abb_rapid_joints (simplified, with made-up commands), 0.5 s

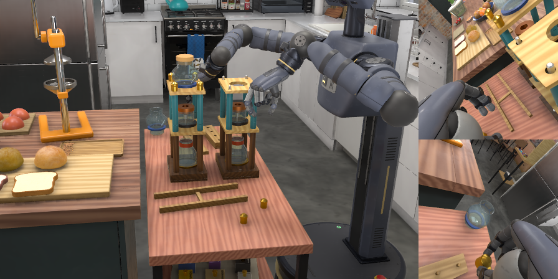R joints 98 30 -99 97 -119 95 -74, 598 -158 147, 0 -1 -100, 76 -65 1, 6, tips 15 32 124, 16 63 125, 6 44 66, -10 40 58, -21 40 53. L joints 81 75 -53 123 77 -89 44, 471 321 263, 0 0 -100, -100 0 0, 35, tips 15 -22 124, 24 -71 125, 6 -72 125, -10 -40 66, -21 -39 60. Torso joints 588. Base. Camera 865 1621 699, -17 -92 -36, -98 18 0
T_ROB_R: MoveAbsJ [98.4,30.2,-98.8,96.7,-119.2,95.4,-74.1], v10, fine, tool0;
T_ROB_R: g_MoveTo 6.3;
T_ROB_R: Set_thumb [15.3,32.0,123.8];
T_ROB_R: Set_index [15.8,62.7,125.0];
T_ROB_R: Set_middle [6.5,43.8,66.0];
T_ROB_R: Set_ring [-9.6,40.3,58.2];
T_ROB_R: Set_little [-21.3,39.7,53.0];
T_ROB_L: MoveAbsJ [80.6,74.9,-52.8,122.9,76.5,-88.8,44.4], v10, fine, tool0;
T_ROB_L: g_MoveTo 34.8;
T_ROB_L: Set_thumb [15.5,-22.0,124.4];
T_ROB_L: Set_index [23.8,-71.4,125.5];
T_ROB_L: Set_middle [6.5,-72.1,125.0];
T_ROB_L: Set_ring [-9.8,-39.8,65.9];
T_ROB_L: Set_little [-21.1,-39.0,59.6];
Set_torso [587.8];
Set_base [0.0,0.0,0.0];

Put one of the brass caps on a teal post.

T_ROB_R: MoveAbsJ [106.0,20.2,-93.0,94.2,-111.0,101.5,-77.1], v300, fine, tool0;
T_ROB_R: g_MoveTo 0.0;
T_ROB_R: Set_thumb [16.2,41.7,120.7];
T_ROB_R: Set_index [17.4,52.6,122.1];
T_ROB_R: Set_middle [6.5,44.8,62.9];
T_ROB_R: Set_ring [-10.1,41.2,56.8];
T_ROB_R: Set_little [-21.3,40.8,51.4];
T_ROB_L: MoveAbsJ [80.5,75.0,-52.9,123.0,76.5,-88.6,44.4], v10, fine, tool0;
T_ROB_L: g_MoveTo 35.3;
T_ROB_L: Set_thumb [15.4,-22.1,124.4];
T_ROB_L: Set_index [23.8,-72.2,125.5];
T_ROB_L: Set_middle [6.4,-72.2,125.0];
T_ROB_L: Set_ring [-9.9,-39.9,65.9];
T_ROB_L: Set_little [-20.8,-38.9,59.6];
Set_torso [588.8];
